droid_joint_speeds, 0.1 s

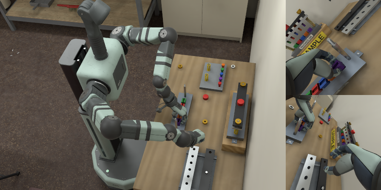R joints 128 44 35 87 23 -37 -90, 559 -243 158, -1 0 -100, 49 87 0, 36, tips 13 15 105, 20 63 105, 5 64 106, -9 34 55. L joints 111 -6 60 105 57 19 19, 439 -74 50, -11 -13 -99, -99 6 10, 18, tips 13 -24 104, 20 -55 105, 5 -54 105, -8 -36 47. Torso joints 747. Base. Camera 685 -955 1461, -27 56 -78, 95 28 -13

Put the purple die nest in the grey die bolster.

[0.00, 0.00, 0.00, -0.01, 0.00, -0.01, 0.00, 0.55, 0.000, 0.000, 0.000, 0.000, 0.000, 0.000, 0.000, 0.000, 0.000, 0.000, 0.000, 0.000, 0.02, -0.19, -0.05, -0.05, 0.15, 0.07, 0.11, 0.96, 0.000, 0.000, 0.000, 0.000, 0.000, 0.000, 0.000, 0.000, 0.000, 0.000, 0.000, 0.000, 0.000, 0.000, 0.000, 0.00]
